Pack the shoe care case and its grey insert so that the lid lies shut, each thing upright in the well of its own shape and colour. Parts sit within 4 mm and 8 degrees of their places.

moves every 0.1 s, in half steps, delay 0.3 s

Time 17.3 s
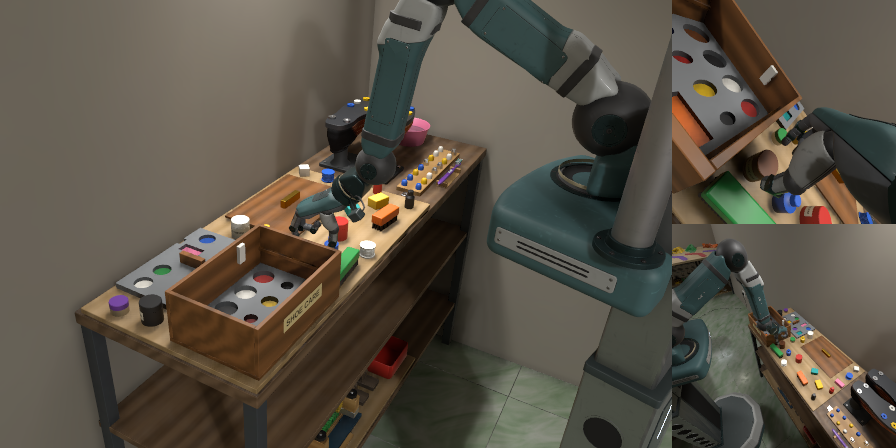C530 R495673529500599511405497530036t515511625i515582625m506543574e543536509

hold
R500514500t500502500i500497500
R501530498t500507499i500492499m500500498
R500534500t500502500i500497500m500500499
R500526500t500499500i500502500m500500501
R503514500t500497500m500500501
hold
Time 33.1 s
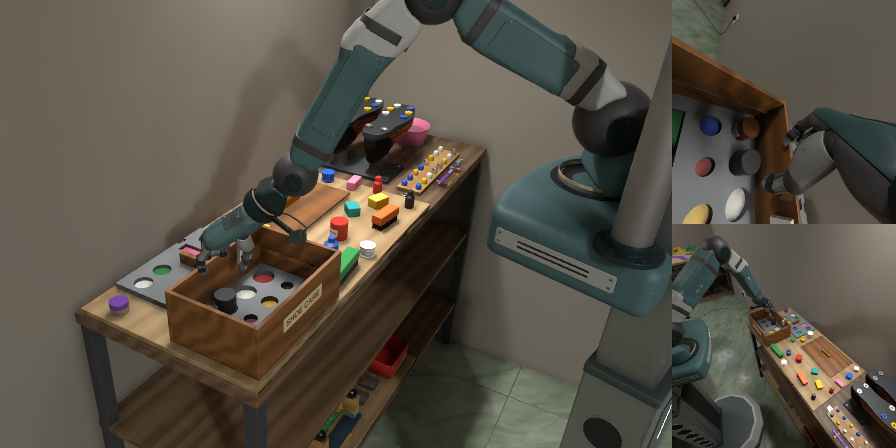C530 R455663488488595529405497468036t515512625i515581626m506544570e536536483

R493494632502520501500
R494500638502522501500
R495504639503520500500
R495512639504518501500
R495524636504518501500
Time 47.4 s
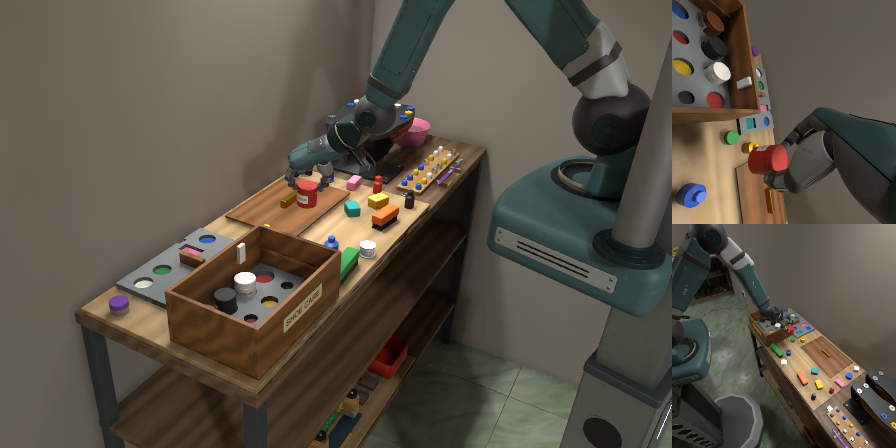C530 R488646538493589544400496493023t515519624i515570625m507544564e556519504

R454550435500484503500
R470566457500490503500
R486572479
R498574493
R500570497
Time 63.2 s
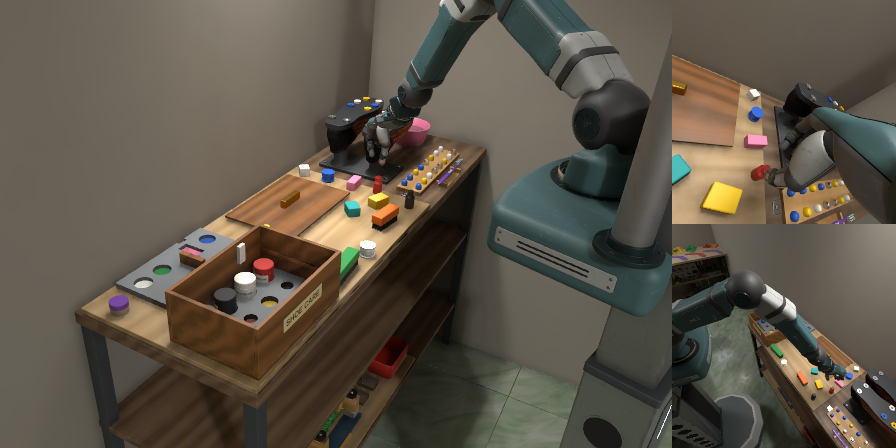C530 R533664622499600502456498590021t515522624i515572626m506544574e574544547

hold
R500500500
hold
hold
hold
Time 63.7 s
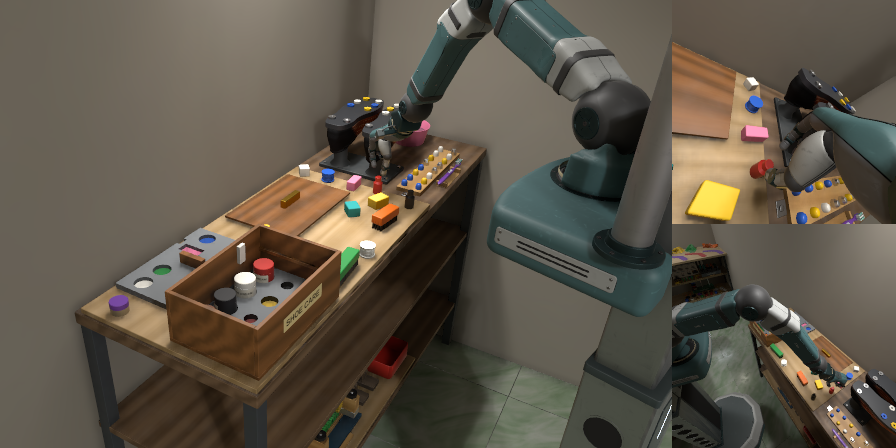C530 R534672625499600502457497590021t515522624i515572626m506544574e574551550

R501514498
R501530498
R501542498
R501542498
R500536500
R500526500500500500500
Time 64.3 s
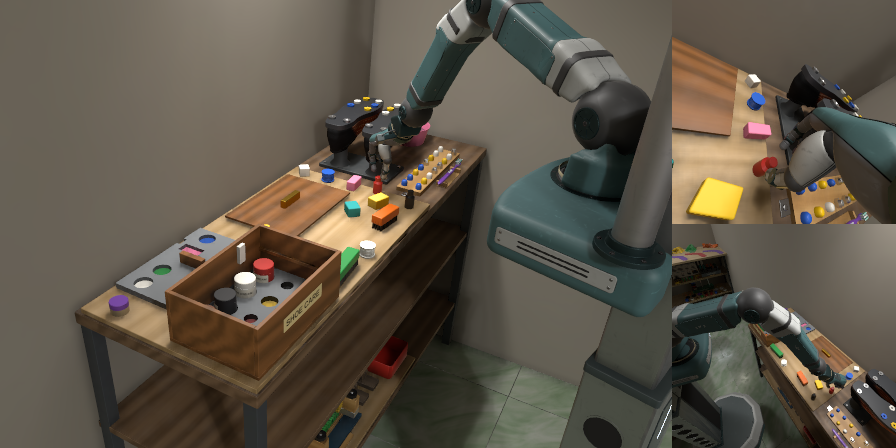C530 R535676625499600502457497590021t515522624i515572626m506544574e574553551

R501516498
hold
hold
hold
hold
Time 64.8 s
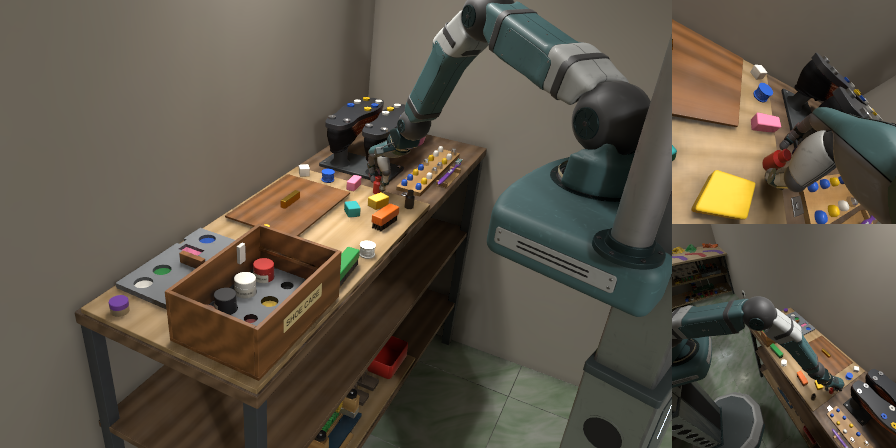C530 R535683625499600502457497590021t515522624i515572626m506544574e573560553

Rt500504500i500494500
hold
Rt500504500i500494500
Rt500504500i500494499
Ri500494500
Rt500503500i500494500
Rt500499500i500499500
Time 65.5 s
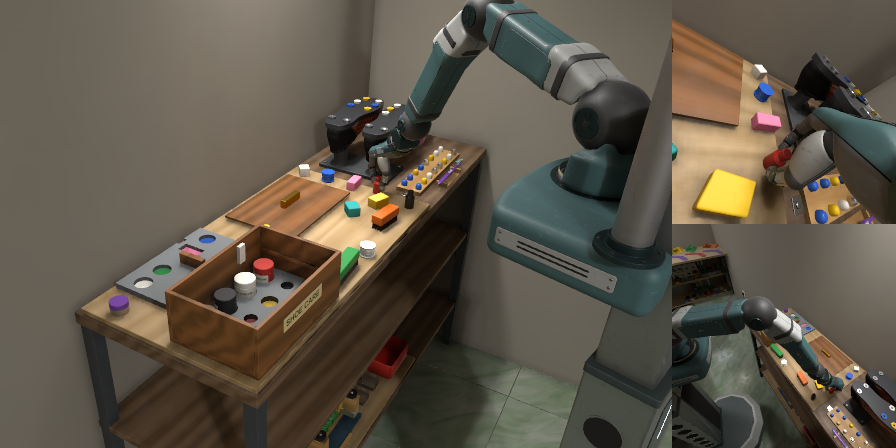C530 R535683625499600502457497590016t515525624i515568626m506544574e573560553

Rt500505499i501495498m500500499
R500500500t501512497i502490496m500500497
Rt501516496i502486495
R498488499m500500497
R500466497t502516496m500500497
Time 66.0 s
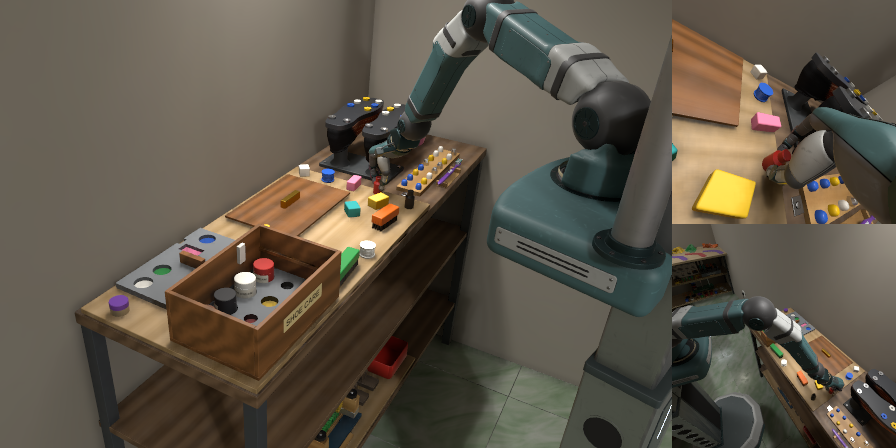C530 R535683625499600502457497590012t515527624i515563625m506544574e573560553

R494434488500498500500i502487496m500500497
R486408472500496500500m500500497
R474398448500492500500m500500497
R463406422498488499500
R454424405498484499500i502486495m500500497
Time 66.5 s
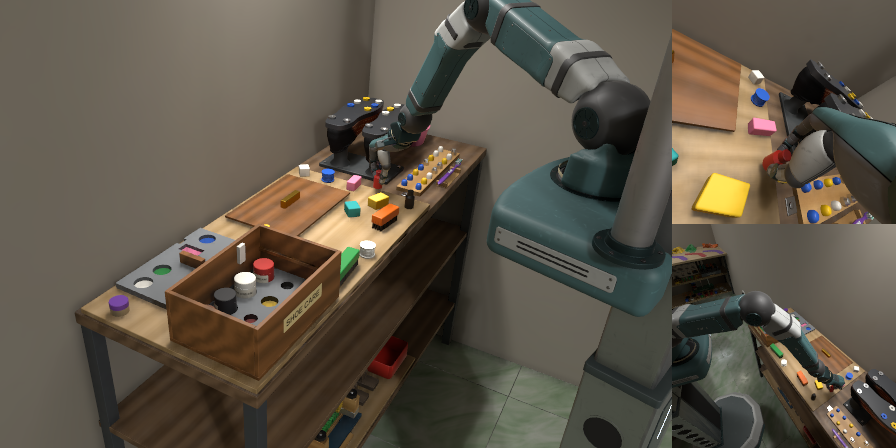C530 R534677624499600502457497590010t515529624i515562625m506544570e573554551

R446440392500480500500
R442458384500478500500m500500497
R440470380498478499500
R440480377497476500500
R438488376497476500500
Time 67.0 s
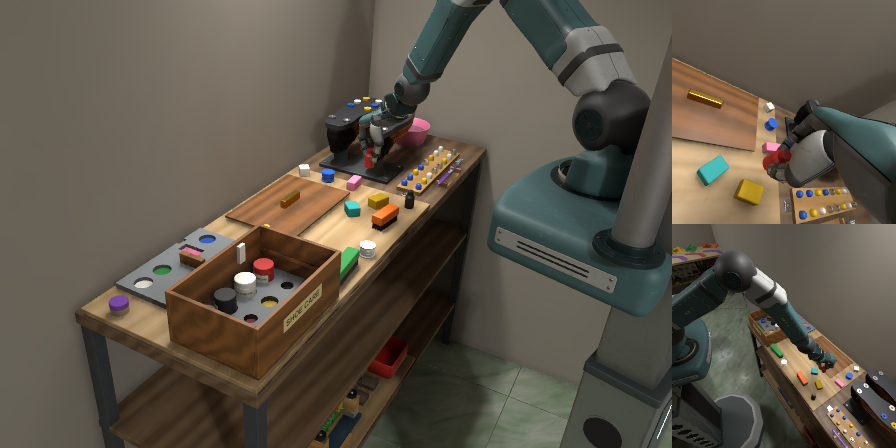C530 R525655604498600503446497584009t515529624i515562625m506544565e572531537

R438494376498474499500
R438498373500472500500
R438500373499472502500
R438500373497472500500
R437500375497472500500
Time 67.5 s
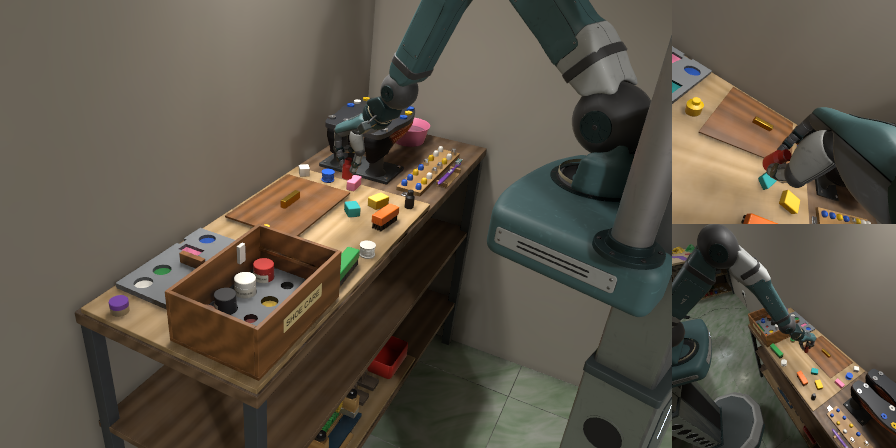C530 R512650576498600502432497573009t515529624i515562625m506544564e566522522

R438500373499470502500
R439502371500470500500
R438502373500470500500
R438504376499470502500
R440508377499472502500
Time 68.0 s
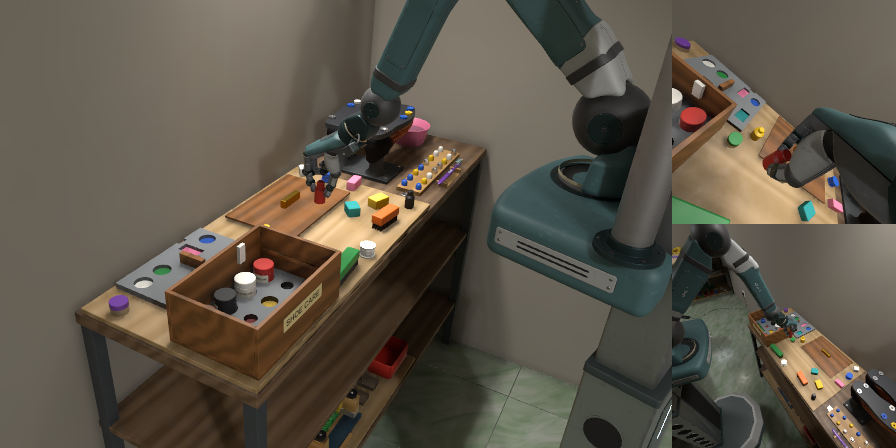C530 R497649545498600502416497554009t515529624i515562625m506544564e558519509

R443514379497474500500
R445522383498474499500
R449530391500476500500
R453540399499478502500
R459552411499482502500
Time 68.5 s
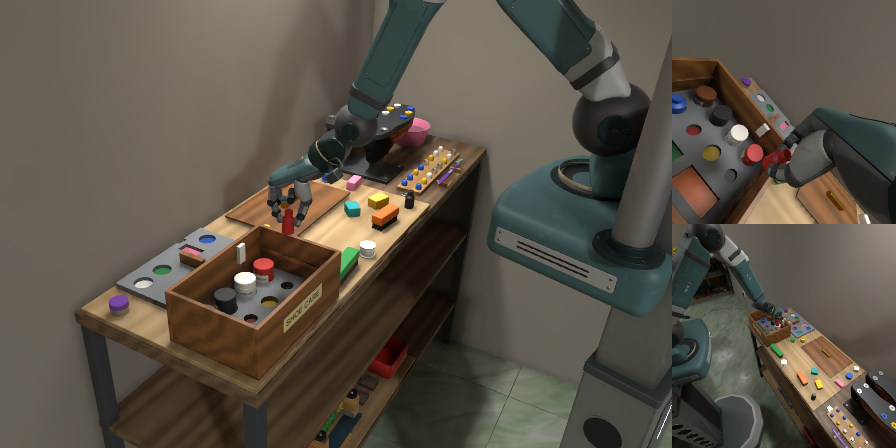C530 R481651511497600501404497528009t515529624i515562625m506544564e550521495

R465564424499484502500
R473570442500488500500
R483574460500492500500
R491566476499496502500
R495550486
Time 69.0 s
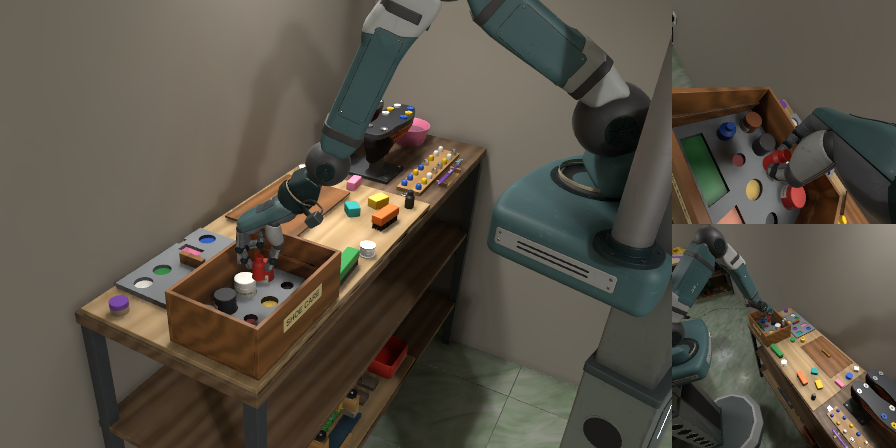C530 R470662487497600500400497509009t515529624i515562625m506544564e539532485

R498528496
R501512498
hold
hold
hold
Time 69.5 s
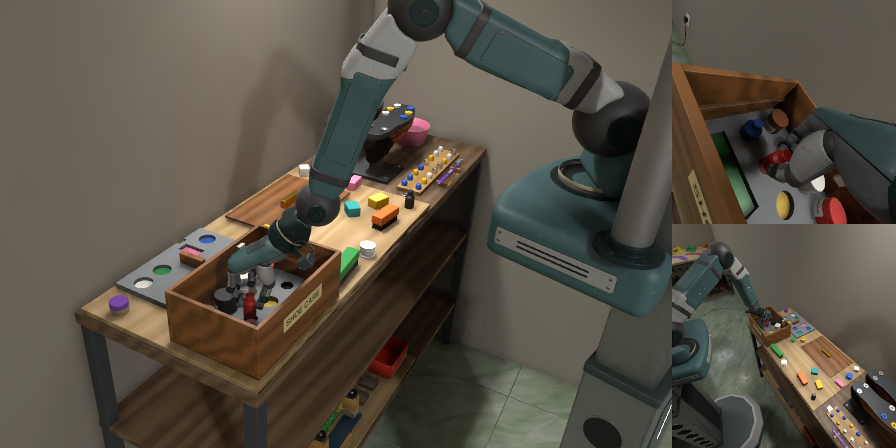C530 R468677481497600500400497505009t515529624i515562625m506544564e532544482

hold
R500500503
R500502503
R500504503
R502504501
R502506501
R502506501
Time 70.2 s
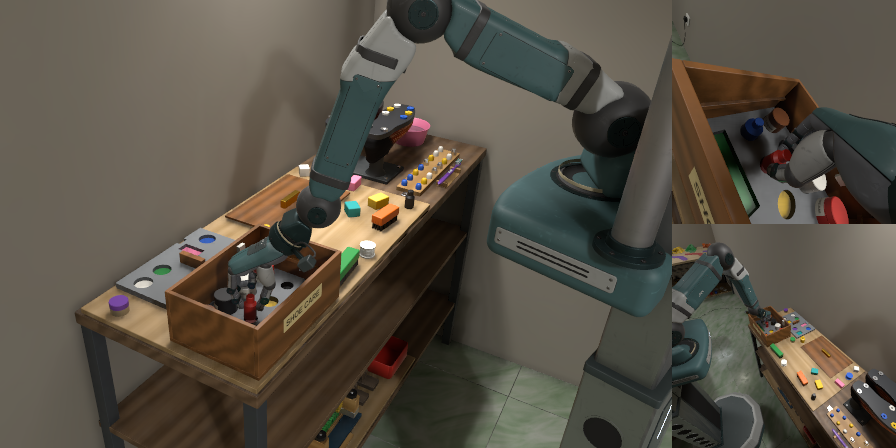C530 R468678482497600500400497505009t515529624i515562625m506544564e532544482

R500508500
R500510500
R500510500
R500510500
hold
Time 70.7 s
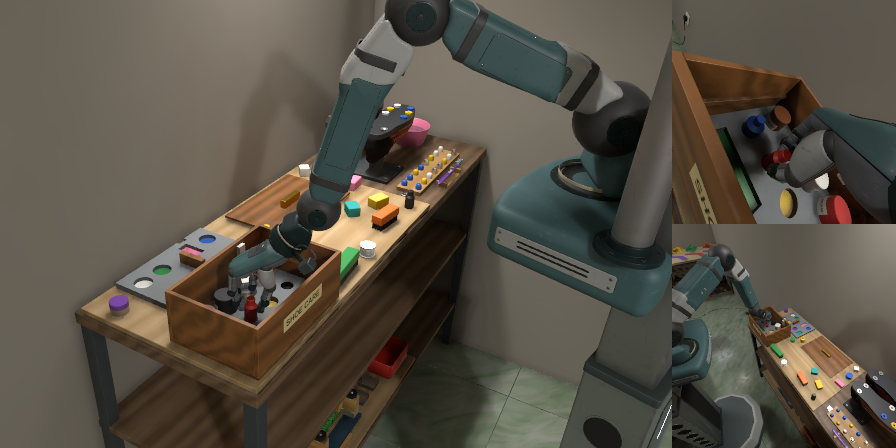C530 R468679482497600500400497505009t515529624i515562625m506544564e531546482

hold
hold
R500498500498500499500t501511497i502490497m500501499
Rt500503499i500497499m500500499
R500496500t500499500i500501500m500499500
R502492501500500500500t500497500i500503500m500499501
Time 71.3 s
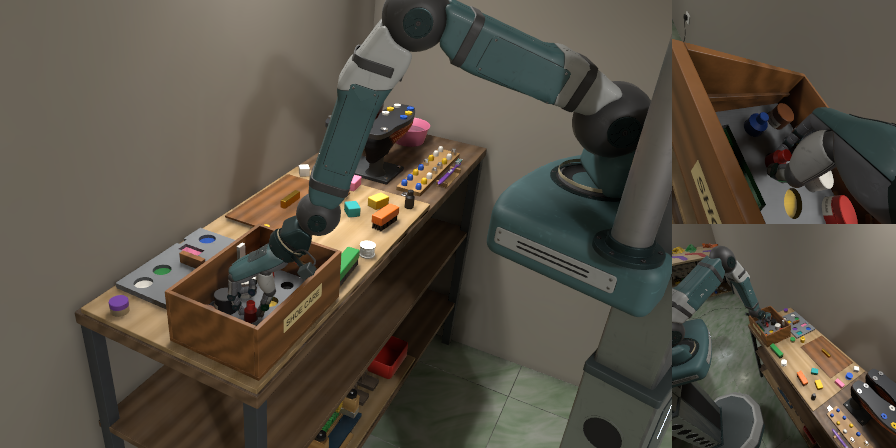C530 R468681482497600500400497505009t515529624i515562625m506544564e530547482

R503476502t500495500i500505500
R504456505t500489500i500512500m500500504
R510434513501502498500t500492500i500510500m500500506
R522422521500504497500t500495500m500500506
R535424536501508496500t500499500m500500506
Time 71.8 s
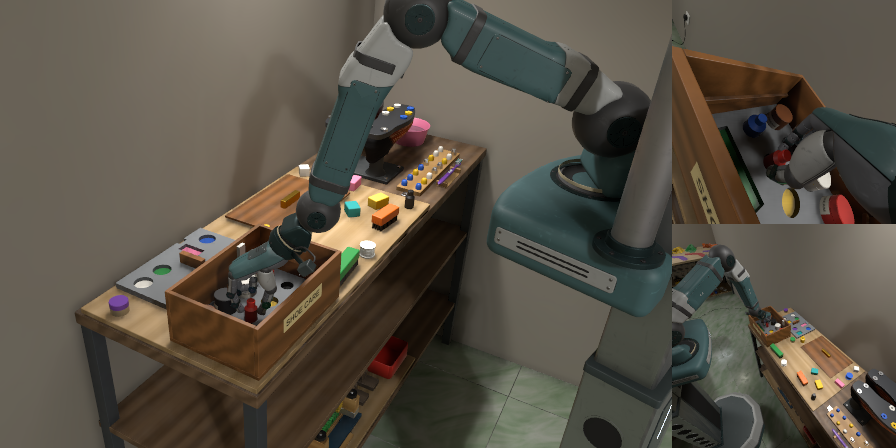C530 R468679482498600500400498506014t515526624i515565625m506544564e531545482

R550434553502510494500m500500505
R563450570502512491500
R573466580502516491500
R581482589502518491500m500500501
R586492595501520488500
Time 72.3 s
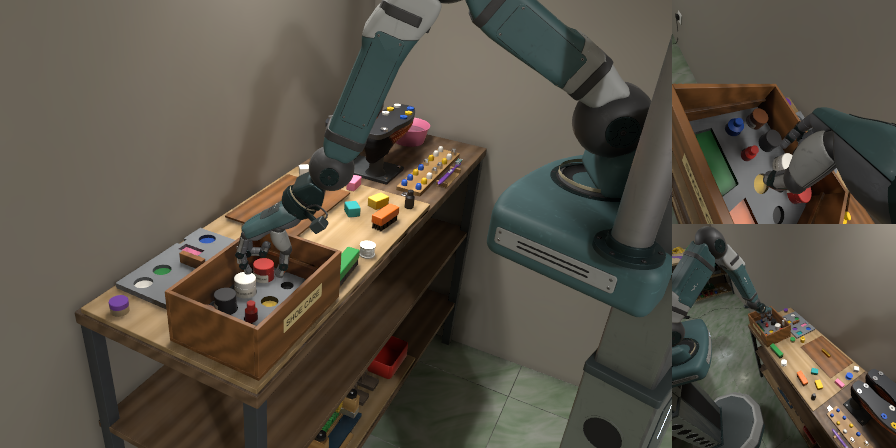C530 R475661489500600500401500511026t515518624i515575625m506543572e541529486

R587502598501522488500
R587510598500524490500
R581526591500522490500
R571544581500520490500
R547562553499514494500
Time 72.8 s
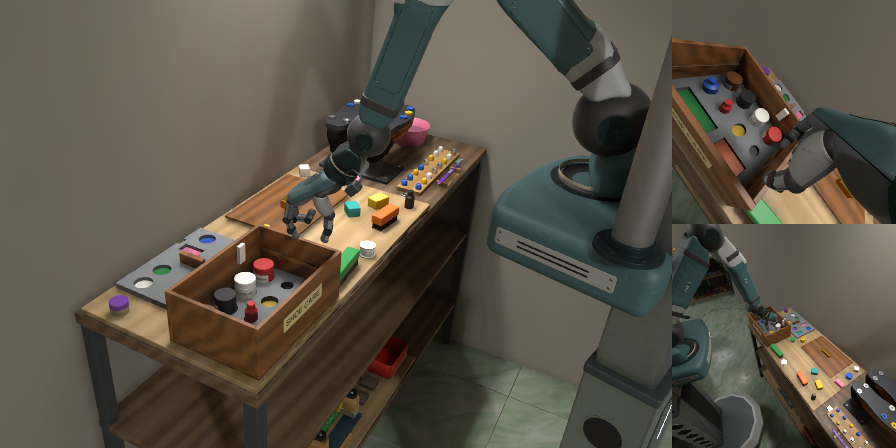C530 R496656511508600500404508527026t515518624i515575625m506543574e552520497

R522570527
R507560510
R502540504
R503518502
R502506501
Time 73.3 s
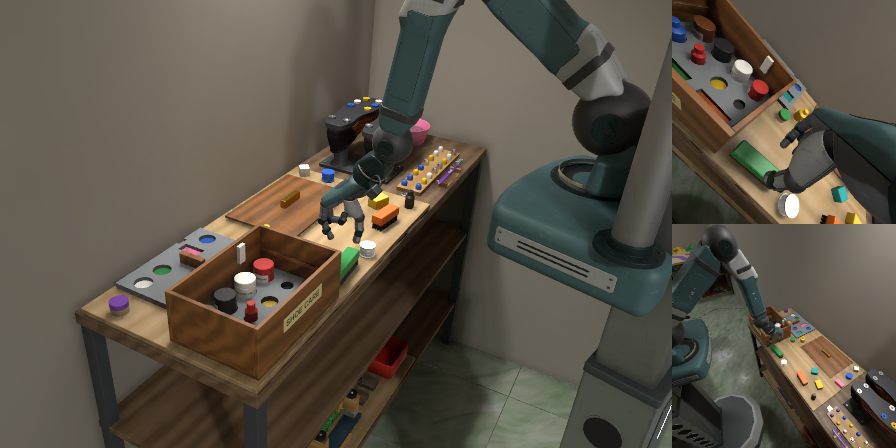C530 R510668527514599498410513541026t515518624i515575625m506544574e550527509

hold
hold
hold
R502518501500500500500
R502538501
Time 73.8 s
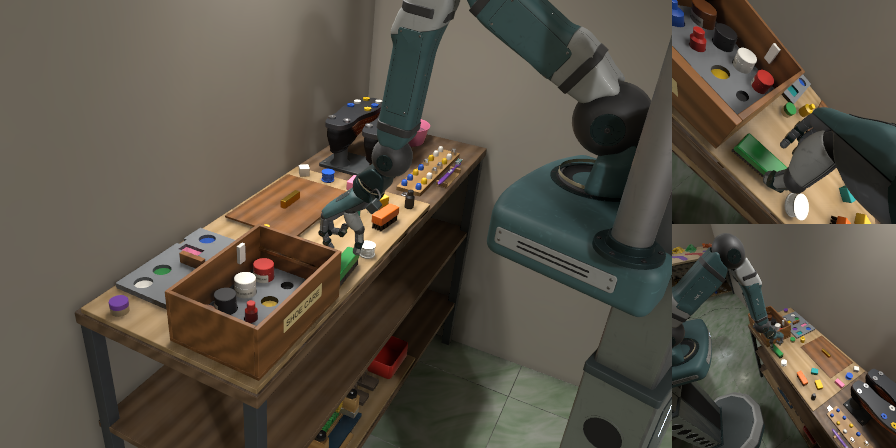C530 R511674527514599498410513541026t515518624i515575625m506544574e547531511

R500546500
R500538500
R501522498
hold
R500500500
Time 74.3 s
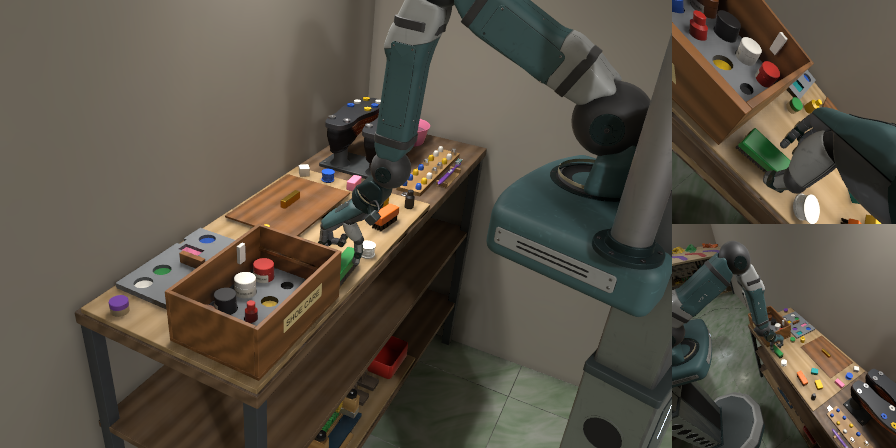C530 R511681527514599498410514541026t515518624i515575625m506544574e544537513

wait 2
Rt500505500i500496500
hold
Rt500505500i500496500
Rt500504500i500496500
Rt500504500i500496500
Rt500504500i500496500
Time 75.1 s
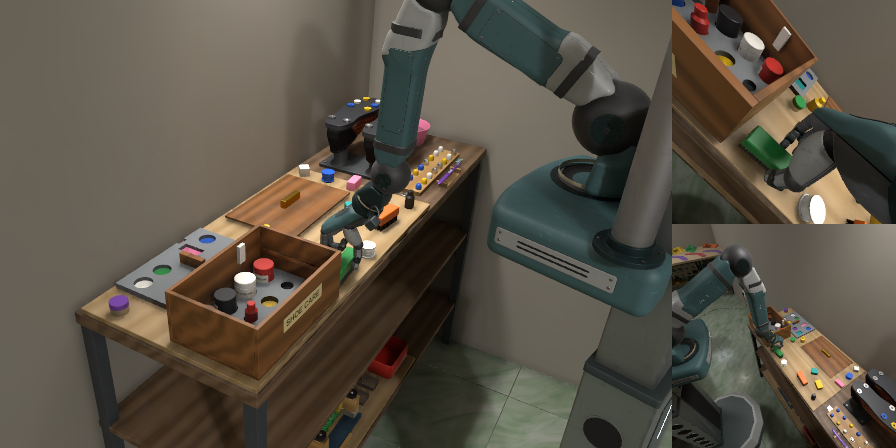C530 R511683527514599498410513541024t515520624i515574625m506543574e543539514

Rt500504500i500496500
Rt500502500i500499500
Rt501507498i501493498m500500498
Rt501513496i501488496m500500497
R502488501500502500500t501515496i502486496m500500497
R502468501t501515496i502486496m500500497
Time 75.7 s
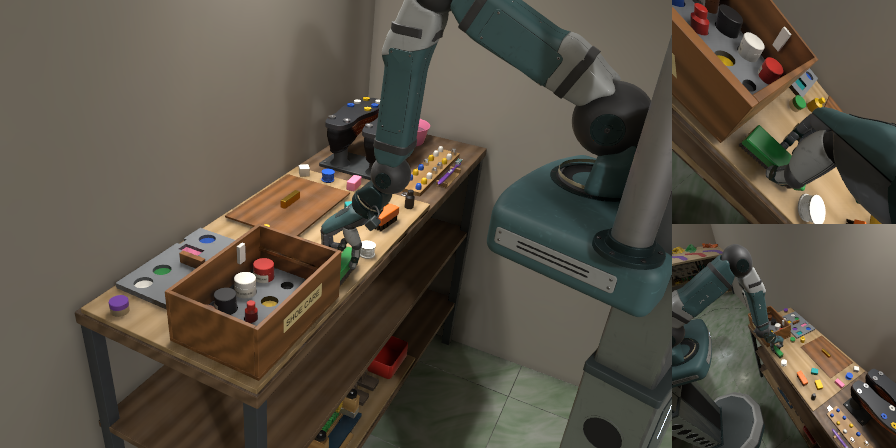C530 R511683527514599498410513541016t515526625i515569625m506543574e543539513

R510440507500504500500m500500497
R522416514498508499500m500500497
R541404526498512499500m500500497
R561406539498518499500
R579420552497526498500m500500497
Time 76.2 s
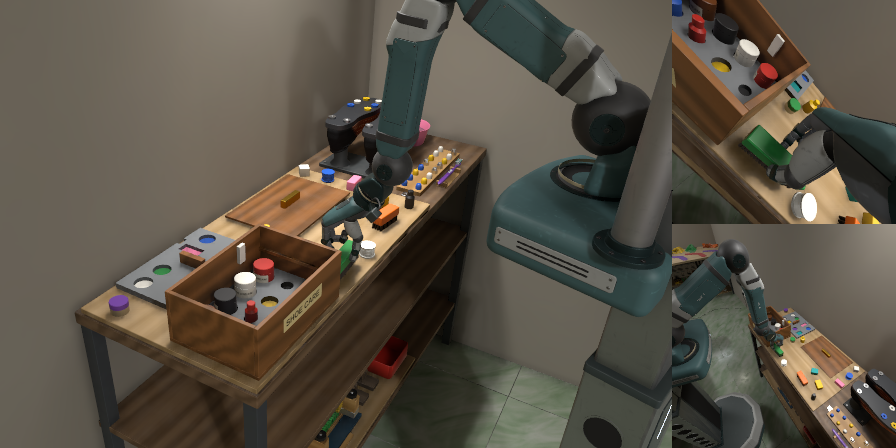C530 R512676528514599498410513542013t515527624i516567625m507544570e546534512

R593436560495530496500
R601452566495534496500m500500497
R605464569497538498500
R610474573497540498500
R612482574495540496500m500501499
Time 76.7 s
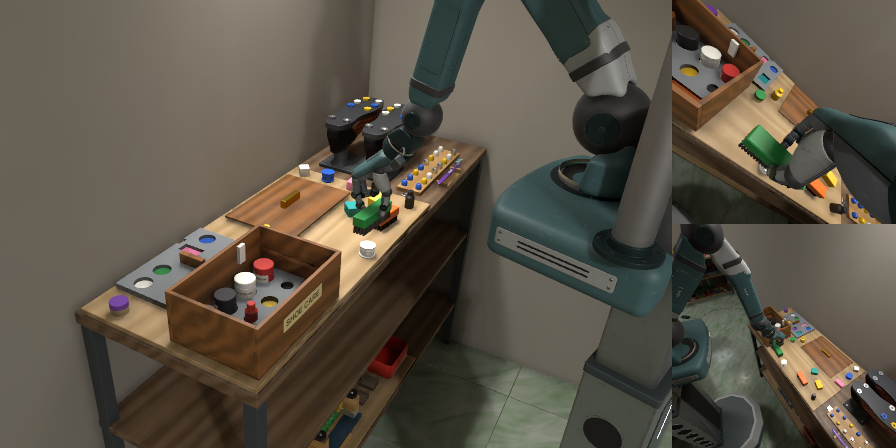C530 R528655538514599493420515558013t515527624i516567625m507544566e567514511

R613490576497540498500
R616496575497542498500
R617498574497542498500
R617498574497542498500
R616500572497540498500
